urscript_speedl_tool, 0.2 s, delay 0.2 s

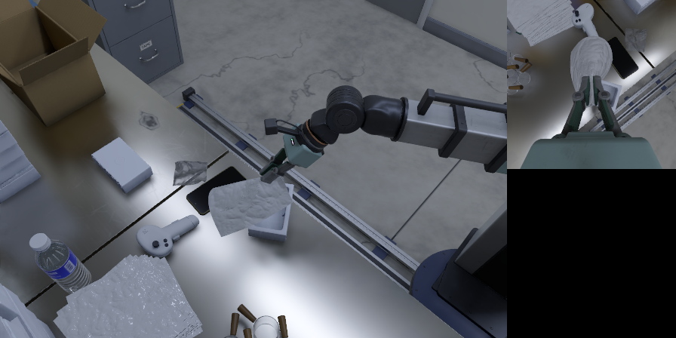R 32 718 512, -61 79 -9, -14 1 99, 5. Base. Camera 1682, 0 81 59, 100 0 0

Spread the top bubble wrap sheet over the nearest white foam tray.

speedl(in_tool([-0.035, 0.028, -0.020, -0.03, 0.00, 0.03]), a=5)
rq_move(236)
set_base([0.000, 0.000, 0.00])
